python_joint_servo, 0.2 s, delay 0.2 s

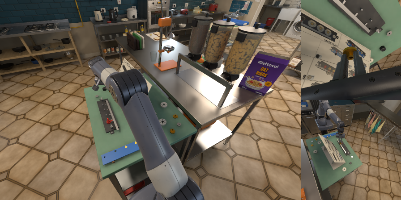R joints -10 52 44 -14 66 44, 729 68 193, 35 -16 -92, 49 87 3, 15. Torso joints 521. Base. Camera 18 118 693, 67 -31 -67, -42 -91 0
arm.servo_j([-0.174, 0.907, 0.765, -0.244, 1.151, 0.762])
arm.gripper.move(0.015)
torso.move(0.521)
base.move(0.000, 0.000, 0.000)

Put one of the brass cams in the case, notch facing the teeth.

arm.servo_j([-0.266, 1.040, 0.753, -0.294, 1.066, 0.869])
arm.gripper.move(0.000)
